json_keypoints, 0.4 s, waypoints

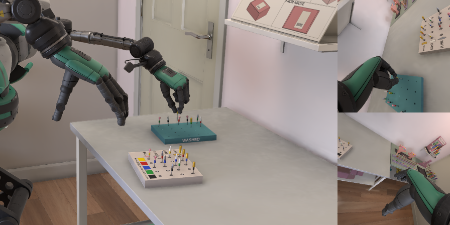R 370 -418 294, 0 0 -100, 100 0 0, 96, tips 15 -12 123, 21 106 124, 4 106 125, -13 107 122, -28 104 102. L 597 253 105, 21 10 -97, -78 61 -11, 0, tips 15 -39 124, 16 -56 125, 7 -44 72, -9 -41 65, -21 -39 58. Camera 438 -1421 614, 8 95 -30, 100 -7 4
{"right": {"points": [370.0, -418.4, 413.7, 311.9, -418.4, 293.8, 427.9, -418.4, 293.7], "thumb": [14.9, -12.0, 123.1], "index": [21.1, 105.6, 124.2], "middle": [3.9, 106.3, 125.3], "ring": [-12.6, 106.7, 121.6], "little": [-28.2, 104.3, 102.2]}, "left": {"points": [571.9, 241.0, 222.1, 589.2, 259.1, 104.4, 604.9, 246.9, 106.5], "thumb": [14.8, -38.8, 124.3], "index": [16.0, -56.2, 125.3], "middle": [6.7, -43.6, 72.3], "ring": [-9.4, -40.6, 64.7], "little": [-21.3, -39.4, 58.4]}}

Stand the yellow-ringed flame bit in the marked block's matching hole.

{"right": {"points": [370.4, -418.5, 413.5, 312.3, -418.4, 293.5, 428.3, -418.4, 293.4]}, "left": {"points": [540.4, 139.8, 222.0, 556.5, 158.0, 104.0, 573.1, 146.3, 106.2], "thumb": [15.8, -39.8, 124.3], "index": [16.0, -55.1, 124.8], "middle": [6.7, -43.6, 72.1], "ring": [-9.7, -40.0, 65.0], "little": [-21.1, -39.4, 58.3]}}
